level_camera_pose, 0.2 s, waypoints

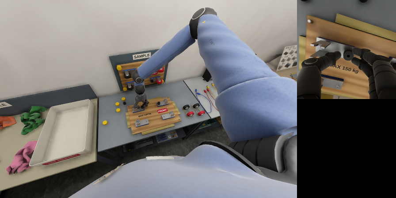R -66 796 523, 0 100 1, 88 0 48, 29, tips 0 -26 176, 15 25 178, -15 25 178. Camera 863, 0 79 61, 100 0 0
R483699381500600501588500548029t500500500i500500500m500500500

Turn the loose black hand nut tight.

R484699380500600501560499580029i500499500
